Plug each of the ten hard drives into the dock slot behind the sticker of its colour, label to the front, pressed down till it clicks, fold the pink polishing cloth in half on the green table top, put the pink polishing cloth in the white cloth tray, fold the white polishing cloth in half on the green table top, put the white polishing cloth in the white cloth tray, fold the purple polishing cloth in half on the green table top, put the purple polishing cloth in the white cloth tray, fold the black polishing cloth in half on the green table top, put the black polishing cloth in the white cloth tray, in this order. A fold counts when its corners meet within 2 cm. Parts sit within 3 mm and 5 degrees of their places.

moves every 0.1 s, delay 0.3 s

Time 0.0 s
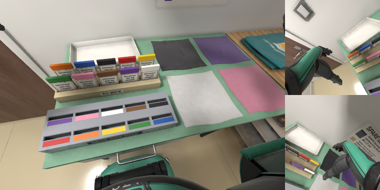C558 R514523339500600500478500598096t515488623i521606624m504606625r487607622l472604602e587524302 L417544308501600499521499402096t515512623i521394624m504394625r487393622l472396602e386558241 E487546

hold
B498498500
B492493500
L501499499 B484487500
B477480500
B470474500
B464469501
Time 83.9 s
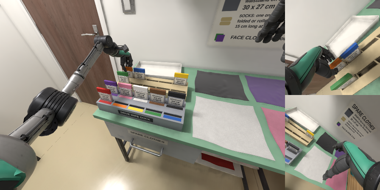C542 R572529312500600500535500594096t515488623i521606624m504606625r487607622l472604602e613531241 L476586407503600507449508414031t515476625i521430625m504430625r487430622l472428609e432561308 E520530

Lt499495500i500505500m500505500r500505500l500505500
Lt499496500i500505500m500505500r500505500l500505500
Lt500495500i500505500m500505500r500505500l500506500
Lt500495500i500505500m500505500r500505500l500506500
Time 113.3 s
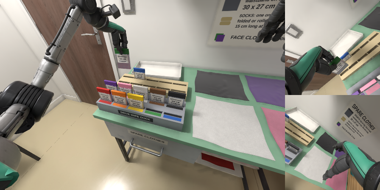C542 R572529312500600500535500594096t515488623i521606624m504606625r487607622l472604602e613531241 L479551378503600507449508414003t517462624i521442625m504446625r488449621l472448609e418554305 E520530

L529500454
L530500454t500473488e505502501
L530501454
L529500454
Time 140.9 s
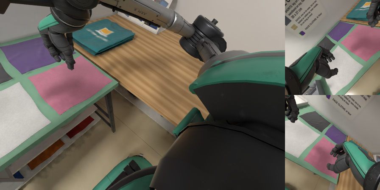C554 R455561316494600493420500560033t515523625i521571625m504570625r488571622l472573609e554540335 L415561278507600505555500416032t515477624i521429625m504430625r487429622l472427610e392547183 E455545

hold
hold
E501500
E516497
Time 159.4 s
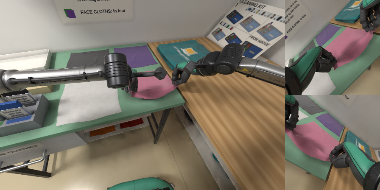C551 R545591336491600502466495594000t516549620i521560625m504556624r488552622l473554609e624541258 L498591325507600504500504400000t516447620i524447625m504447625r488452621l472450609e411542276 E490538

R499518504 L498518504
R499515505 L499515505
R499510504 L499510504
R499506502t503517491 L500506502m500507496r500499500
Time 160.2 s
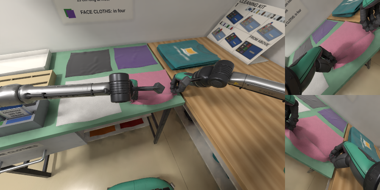C551 R545602336491600501466496594000t516549620i521560626m504556624r488553622l472555609e623544259 L498602325508600504500504400000t515447620i524446625m503447624r488450622l472449609e411547275 E490538

Rm500508500r500507499l501508500 Lt500520503i499489501m500488501r500489499
Rt500494500i500503500m500503500 Lt499509500r500493499l501495500
Lt499503500m500497501r500498500l501497500
Li500499500r500500501
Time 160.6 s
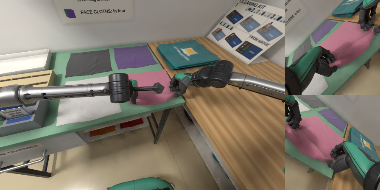C551 R545602336491600501466496594031t515524624i521570625m504570625r488569622l472570610e623544259 L498602325508600504500504400027t516474624i521432625m504432625r487430622l472430609e411548275 E490538

Lm500501500r500501500
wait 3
R500496500 L500496500
R500491500 L500491500e500492501
R499484503 L499484503
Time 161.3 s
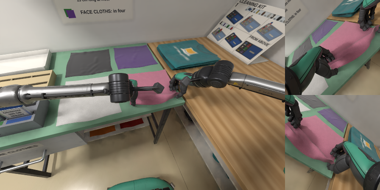C551 R545602336491600501466496594032t515523624i521571625m504570625r488571621l472573610e623544259 L498602325508600504500504400033t515477624i521430626m504429625r487429621l473427609e411548275 E490538

R498480508 L498480507
R495482517 L495482517
R492487525e488506521 L493487526
R491494531e486507524 L491494531
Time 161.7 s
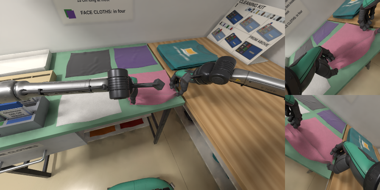C551 R544597338491600501466496594032t515523624i521571625m504570625r488571621l472573610e623544260 L498597326508600504500504400033t515477624i521430626m504429625r487429621l473427609e411544276 E490538

R491498532 L491497531
R492499529500500500500 L491499529
R493499524 L492499525e505497503
R495499518 L494500518
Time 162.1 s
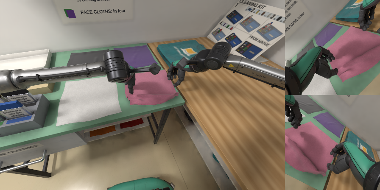C551 R541594351491600500466497594032t515523624i521571625m504570625r488571621l472573610e618546269 L495593339508600503499503400033t515477624i521430626m504429625r487429621l473427609e411543276 E490538

R497500512 L497499511
R499500505 L499500505
hold
hold
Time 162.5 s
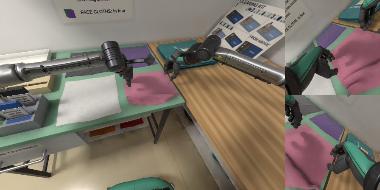C551 R539594358491600500466497594032t515523624i521571625m504570625r488571621l472573610e613549275 L493594346508600503499503400033t515477624i521430626m504429625r487429621l473427609e413542277 E490538

hold
R500501499 L500500499
R501502498 L501502498
R502504495 L502504497
R502506493 L503506495
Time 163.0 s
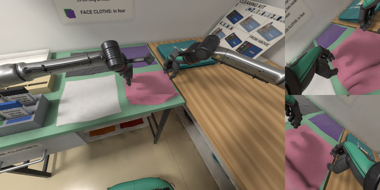C551 R539594358491600501466496594032t515523624i521571625m504570625r488571621l472573610e613549275 L493594346508600504499504400033t515477624i521430626m504429625r487429621l473427609e413542277 E490538

R502508491500501500500 L504509494500501501500
R502510490 L505511493501501501500
R503513492 L504513494501501500500
R502514494499501500500 L503514496
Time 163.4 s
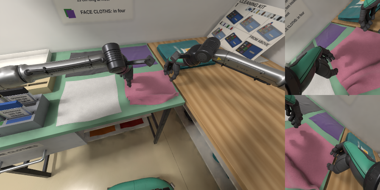C551 R540596356491600501466496594032t515523624i521571625m504570625r488571621l472573610e614549273 L493596345508600504499504400033t515477624i521430626m504429625r487429621l473427609e413544277 E490538

R501513497 L500513498500501500500
R500511498 L500510499
R500507499 L500506500
R500504500 L500504500501500500500
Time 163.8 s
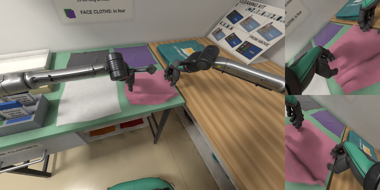C551 R541602353491600500468497595032t515523624i521571625m504570625r488571621l472573610e616550271 L495602343508600504498504400033t515477624i521430626m504429625r487429621l473427609e414546277 E490538

hold
hold
hold
Rt500502501i500497500m500498500r500498500l500498500 L500502501499500500500t501497500i500502500m500502500r500502500l500502500
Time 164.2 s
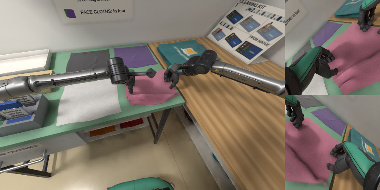C551 R541604353491600500468497595032t515523624i521571625m504570625r488571621l472573610e615550272 L495603343508600505497505400033t515477624i521430626m504429625r487429621l473427609e413547277 E490538

Rt500505500m500499500r500494500l500494500 Lt501495499i500503499r500506500l500506500
Rt501516496i500492498m500495498 Lt500498500i500503500m500502500r500501500l500501500
R500501500501500500500t502527491i500486496m500492497r500495500l500495500 Lt500495500i500505500m500505500r500504500l500504500
Rt503527490i500486496m500491498r500497500l500497500 L500502500501500500500t501500500m500505500
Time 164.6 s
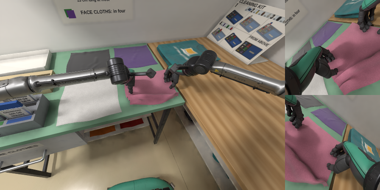C551 R541604353491600500468497595030t515524625i521568625m504569625r488568621l472570610e615550272 L495603343508600504497504400031t515477624i521431625m504431625r487432621l473430609e414547277 E490538

R500500500501500500500i500490497m500494499r500497500l500497500 Lt501492498i500503499m500502499r500506500l500506500
Rt501509497i499493498m500495499r500496500l500496500 L499502500502500500500t502481496i500507498m500503499r500505500l500505500
R500500500501500500500t498485508i500503503m500501503 Lt501500500i500504500m500505500l500504500
Rt498486507m500500503 L500501501502500501500i500502501m500504501r500503500
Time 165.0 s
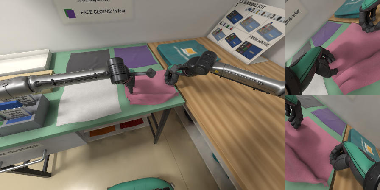C551 R540604352491600501468496595000t517549617i521557623m504559623r488562621l472564610e616550271 L495603343508600505497505400023t514474624i521437625m504436625r487437621l473435610e414547277 E490538

R501499500501500500500t499490505i500500502m500499502r500497500l500497500 L500500500502500501500i500501501m500504500r500504500l500504500
R501500500502500500500t500500501i500499500m500501501r500495500l500495500 L500501499502500501500t500503501i500502500m500502500
R500501500502500501500t501509497i500495498m500499499 L500501498502500500500t501490498i500505498m500503499r500504500l500504500e499498500
R500501499502500501500t502520492i500490496m500496498r500496500l500496499 L500501498503500500500t502478494i500511496m500505498
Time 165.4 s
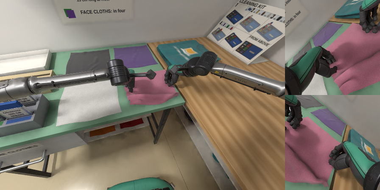C551 R541604352491600503468495595006t515537624i521559626m504558625r488559621l472560610e616550271 L495604343507599508497508400016t515471623i521441625m504441625r487442621l473440610e413548277 E490538

R500501500502500501500t503528487i499486495m500493497 L500501500503500501500t500501501i500500501m500502500l500503500
R500500500502500500500i499488495 L500500500502500501500t499504503i500499502m500503501r500505500l500506500
Rt503518491 Lt499505503i500500502m500503501l500506500
Rt500492504i500497500m500499502r500496500l501496500 Lt499500502i500504501m500504501r500505500l500506499
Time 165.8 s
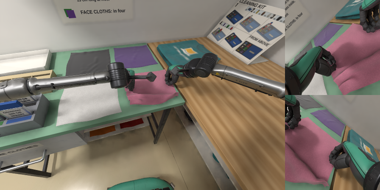C551 R541604352490599505468492594000t515548620i521556624m504555623r488554621l472556609e617550270 L495604343506599511497511401000t516459621i521447624m504444624r487445621l473443610e413547277 E490538

Rt500493504 Lt499499501i500505500m500505500r500505500
Rt500496503i500496500m500498501r500495500l500496500 Lt499498501i500507498m500505500l500502500
Rt500501501i500495500m500496500r500496500l500496500 Lt499497500i500506498m500505499
Rt501503501i500495500m500495500 Lt500496501
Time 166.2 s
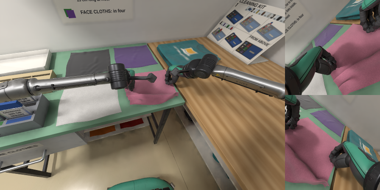C551 R541604352490599506468491594000t515545623i521556625m504554625r487551621l473552609e617550270 L495603343506599512497512401000t516461624i521447626m504448626r487451622l472450609e413547277 E490538

Ri500494499 Lt500495500m500502500
Ri500493498m501499499 Lt500494500
R500500500500500500500t502514495i499489497m501494498 L500500500t500492497m500502499
Rt503526489i498484494m501491496 Lt501480492i498511496m501506497
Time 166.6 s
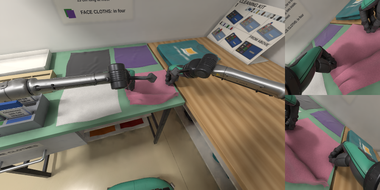C551 R541603353490599507468490594000t515544625i522554626m503552626r487547621l472549609e617550270 L495603343506599512497512401000t516459625i521449626m504452626r487453622l472451609e413547277 E490538

Rt504533483i497480491m501489495 Lt503468485i497519491m501509495
Ri496479491 Lt504467484i498522490m501509495
Rt505531484m501490495
Li496521490m500509495
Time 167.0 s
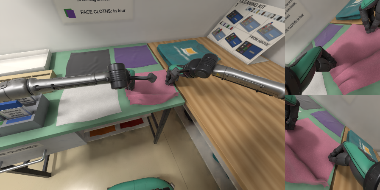C551 R541603352490599507468490594000t514549624i523552626m505550625r487547621l472548609e617550269 L495603343506599511497512401000t515454624i522449626m505453625r487453622l472451609e413547277 E490538

hold
Li497522490
hold
hold
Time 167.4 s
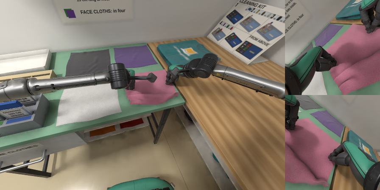C551 R541603353490599507468490594000t515548624i523552626m506549626r487547621l472548609e617550269 L495603343506599512497512401000t516454624i522448626m507454625r487453622l472451609e413547277 E490538

hold
hold
hold
R500500500
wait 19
R500493500 L500492500
R500486500t504530485l500501500 L500486500500501500500t503470485i497520491m498508495
R501486500t502518491i498491496m498497497r499506501l498506501 L500487500500507500500t501482491i498510496m498501498r500494501l499495501
R501491499501499500500t500494499i499505499m498510500r500512501l498514501 L500494500499514501500t500506499i500494500m499485502r500488501l498486501
R503491499t500480501i499515499m499521502r499521501l500520501 L499496500498518501500t501519501i500485500m500482501r500479500l499480501
R504488500501499500500t500478501i500512499m499515501r500515500l501515500 L499495501498518501500t500523502i500486500m499480501r500485500l501481499
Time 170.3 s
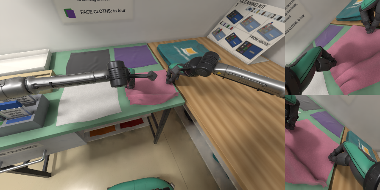C551 R541600353490599507468490594000t515549624i523553626m506550626r487548622l472550609e617549269 L495599343506599511494512401000t514452624i522447626m503454625r487452622l472450610e412545276 E490538

R506483500t500480501i500513500m499512500r501507499 L500493500498518501500t500518501i499488499m500489499r501492499l502490499e493490497
R507479500501499501500i499506500m500504499r501505499l501505499 L500492500498518501500t500509500m501493500r500495500l501496499e494489497
R509475499502499501500 L499490500498518501500e494490497
R509474499 L498489500499518501500m500499500r500497500e495491498
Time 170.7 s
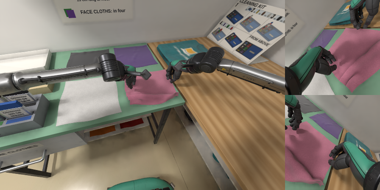C551 R542595353490599508467489594024t515528624i522567625m504568626r487567622l472569610e618547268 L495598343507600507468509406026t515473625i522432626m503432626r487433622l472428610e408543275 E490538

R509473499 L497488500499518501500
R510472500501499500500 L496487500498518501500
R510472500 L494488499498518501500
R510473500501499500500 L493491499498518502500
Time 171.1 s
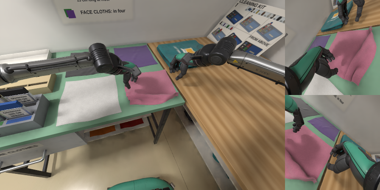C551 R545586353489599510466487593032t515523624i521570625m504570626r488571621l472573609e621543265 L494594343507600504448507415032t515476624i521430625m504430626r487429622l472427609e406539274 E490538

R509475500 L492493499498518502500
R508477500501500500500 L493496499498518501500
R506482500501499500500 L493497499499518501500
R505485500502499500500 L495498499499518501500
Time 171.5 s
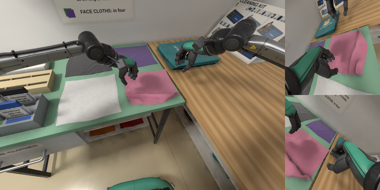C551 R550574353489599511465485592032t515523624i521570625m504570626r488571621l472573609e622540263 L492589342505600500428504431032t515477624i521429625m504430625r488429622l472427609e405538273 E490538

R504490500 L497498499498518501500
R502493500501499500500 L498500499498517501500
R501497500 L499500500499511501500
hold
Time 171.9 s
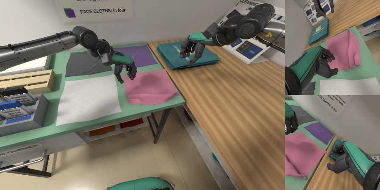C551 R552567353489598513464483592032t515523624i521570625m504570626r488571621l472573609e623539262 L489588342503600496411501455032t515477624i521429625m504430625r488429622l472427609e407540274 E490538

L500500500500501500500
Le500496500
hold
hold
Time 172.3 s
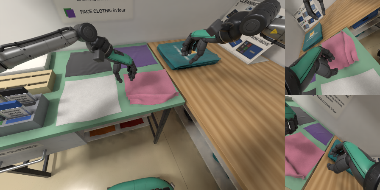C551 R552566353489598514463483592032t515523624i521570625m504570626r488571621l472573609e623539262 L489588342502600495407500464032t515477624i521429625m504430625r488429622l472427609e409541275 E490538

hold
L500499500
hold
L499499500
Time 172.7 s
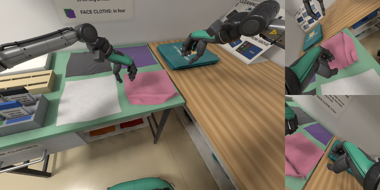C551 R552566353489598513463483592032t515523624i521570625m504570626r488571621l472573609e623539262 L489589342503600495407501464032t515477624i521429625m504430625r488429622l472427609e409541275 E490538

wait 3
R499500500500500501500
R497500499500500502500
R494500498498500504500
R489500496497499507500
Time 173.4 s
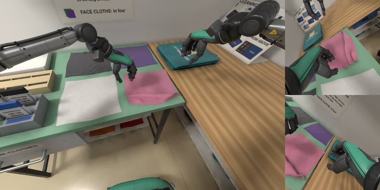C551 R552566353489598514463483591032t515523624i521570625m504570626r488571621l472573609e623539262 L489589342503600495407501464032t515477624i521429625m504430625r488429622l472427609e409540275 E490538

R484499495496499510500
R479498493495499513500
R476497492493498517500e499498502
R473495491492499520500
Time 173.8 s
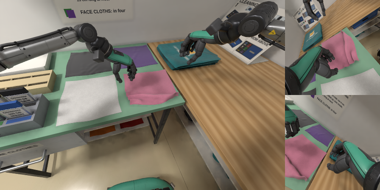C551 R548566351479597510464483592032t515523624i521570625m504570626r488571622l472573609e623539262 L489589342502600495407501464032t515477624i521429625m504430625r488429622l472427609e409540275 E490538

R471492491491500523500
R469489490489500526500
R469484491487501528500e499501502
R471480493485503530500e498501503
